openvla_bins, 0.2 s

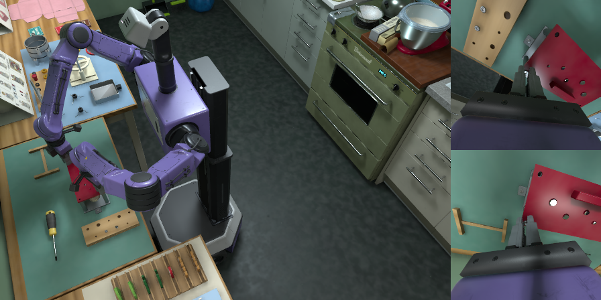R -627 41 1486, -1 61 79, 78 50 -38, 9. L -467 146 1405, 0 61 79, -79 -49 38, 10. Base. Camera 1309, 1 -61 -79

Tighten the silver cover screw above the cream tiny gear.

128 128 128 126 178 192 1 128 128 128 127 178 194 1 128 128 128
